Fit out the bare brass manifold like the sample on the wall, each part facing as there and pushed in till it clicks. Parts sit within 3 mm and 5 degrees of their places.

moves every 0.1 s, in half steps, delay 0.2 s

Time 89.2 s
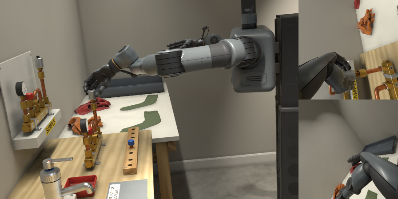C515 R529566755411521459457495590096t517487622i529606623m506607625r482607621e660595733 L431591635451571449571499430045t515483623i526422625m506421625r485426621e512554562

L509486510t501499500i500502500
L520474517
L533458524
L547444528
L560434527e500466508
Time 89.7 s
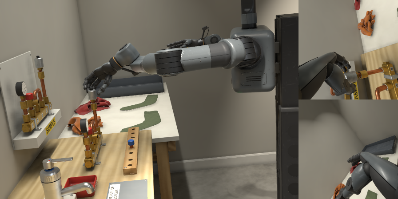C515 R529566755411521459457495590096t517487622i529606623m506607625r482607621e660595733 L434587638451571449571499430048t517485623i526421625m506421625r485422621e511552563

L565434522
L559440517
L547452514
L533466510
L519480507
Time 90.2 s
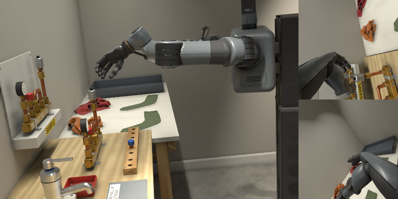C515 R529566755411521459457495590096t517487622i529606623m506607625r482607621e660595733 L449571644450570449571499430048t517485623i526421625m506421625r485421621e512544564

L508492503
hold
L500500500
hold
hold
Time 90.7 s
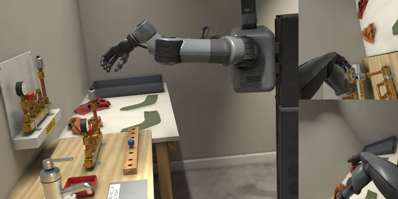C515 R529566755411521459457495590096t517487622i529606623m506607625r482607621e660595733 L453567645451570449571499430048t517485623i526421625m506421625r485421621e512543565

hold
hold
hold
hold
hold
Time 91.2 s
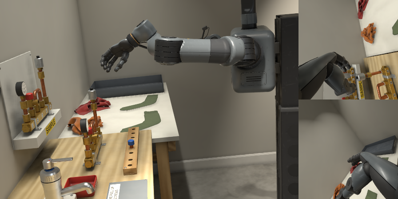C515 R529566755411521459457495590096t517487622i529606623m506607625r482607621e660595733 L453567645451570449571499430048t517485623i526421625m506421625r485421621e512543565

hold
hold
hold
hold
hold
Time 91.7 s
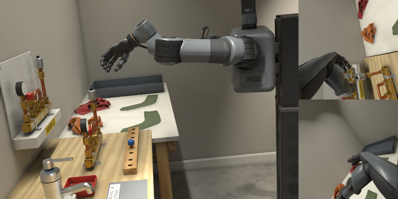C515 R529566755411521459457495590096t517487622i529606623m506607625r482607621e660595733 L453567645451570449571499430048t517485623i526421625m506421625r485421621e512543565

done
